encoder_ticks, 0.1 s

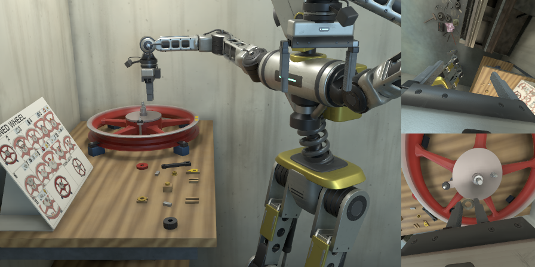R joints 54 103 -56 81 -82 90 11, 280 -629 194, 0 1 -100, -50 -86 -1, 27. L joints 161 60 -126 95 -56 115 -85, 340 350 433, 0 0 -100, 89 -46 0, 110. Torso joints 466. Base. Camera 930 961 616, -46 -83 -32, -87 49 -1
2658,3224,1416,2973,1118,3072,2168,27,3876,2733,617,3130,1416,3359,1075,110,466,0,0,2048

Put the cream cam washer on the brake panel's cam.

2648,3160,1477,2798,1059,3122,2049,17,3875,2733,617,3130,1416,3359,1075,110,466,0,0,2048
